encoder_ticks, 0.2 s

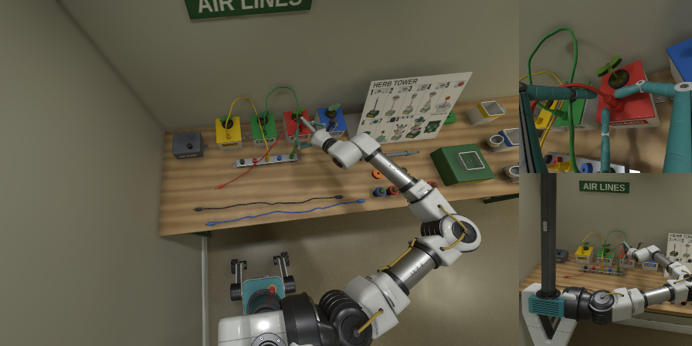R joints 117 69 -100 100 -103 23 -4, 816 -242 109, 83 37 -42, -21 -49 -84, 33, tips 0 -23 168, 20 11 167, -20 12 168. Torso joints 131. Base. Camera 314 -16 848, 36 -4 -93, -12 -99 -1
3374,2832,908,3180,872,2306,1997,33,0,-23,168,20,11,167,-20,12,168,131,0,0,2048

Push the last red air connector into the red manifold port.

3379,2844,911,3194,872,2315,1998,32,0,-22,168,20,11,167,-19,11,168,131,0,0,2048
